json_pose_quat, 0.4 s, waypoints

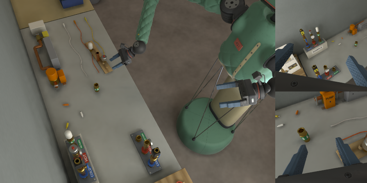R 761 -410 154, 83 -12 -54, -15 -99 0, 59. L 567 258 661, 82 -42 -38, -55 -75 -38, 110. Base. Camera 1135 554 1523, -27 -44 -86, -90 43 6
{"right": {"position": [0.761, -0.410, 0.154], "rotation": [0.035, 0.875, -0.064, 0.478], "gripper": 0.059}, "left": {"position": [0.567, 0.258, 0.661], "rotation": [0.014, 0.750, -0.357, 0.556], "gripper": 0.110}, "base": [0.000, 0.000, 0.000]}

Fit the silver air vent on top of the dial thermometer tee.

{"right": {"position": [0.761, -0.551, 0.114], "rotation": [0.066, 0.871, -0.117, 0.473]}, "left": {"position": [0.567, 0.257, 0.661]}}
